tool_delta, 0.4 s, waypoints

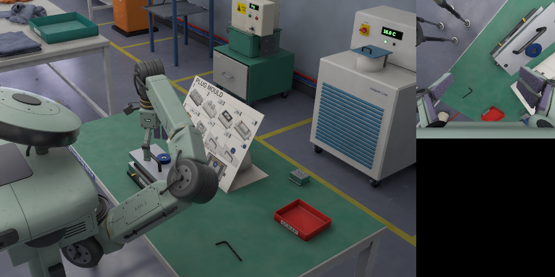R -161 736 1202, 0 100 -1, 21 1 98, 120. Base. Camera 984, 0 50 86, 100 0 0

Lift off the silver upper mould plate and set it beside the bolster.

R527592575499500552501 B500500500
